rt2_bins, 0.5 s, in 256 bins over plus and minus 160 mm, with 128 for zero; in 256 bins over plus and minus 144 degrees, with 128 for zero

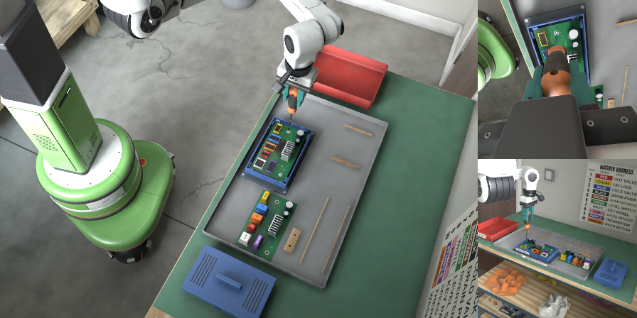R 727 36 207, 0 2 -100, 97 -24 0, 31. Base. Camera 770 -750 1187, -13 49 -86, 97 24 -1

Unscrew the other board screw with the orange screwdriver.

0 125 131 128 128 128 75 255 128 128 128
